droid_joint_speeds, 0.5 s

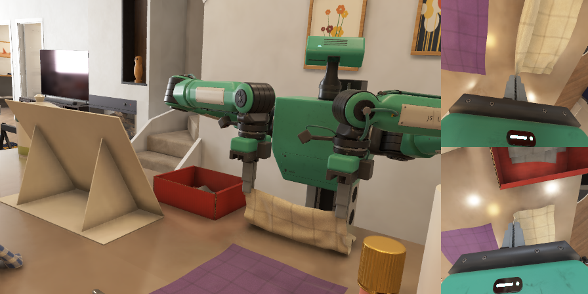R joints 106 14 -93 83 -75 92 -20, 603 16 1024, 0 0 -100, -100 0 0, 2. L joints 109 44 -98 97 104 -93 -39, 605 238 1024, 1 0 -100, -100 1 -1, 2. Torso joints 552. Base. Camera 1329 427 1286, -81 -55 -20, -57 82 6

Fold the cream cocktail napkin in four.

[0.00, 0.01, 0.00, 0.04, 0.00, -0.01, 0.04, 1.00, 0.00, 0.01, 0.00, 0.03, 0.00, -0.01, 0.01, 1.00, 0.000, 0.000, 0.000, 0.000]
